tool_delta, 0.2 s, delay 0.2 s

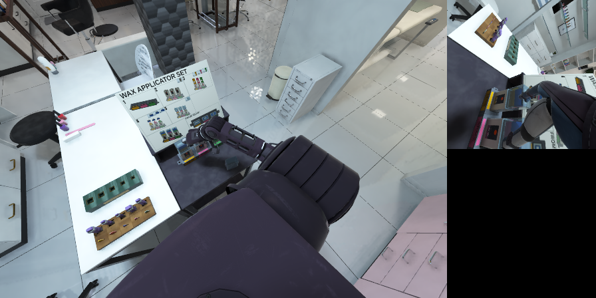R -127 593 358, -3 95 33, -100 0 -9, 72, tips 12 -4 104, 20 80 107, 5 83 105, -8 34 53, -18 34 48. Base. Head -44 61. Camera 783, 0 87 48, 100 0 0

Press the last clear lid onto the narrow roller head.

R522444522507542547501t500500500i500505498m500500500r500500501l500500501 B500500500
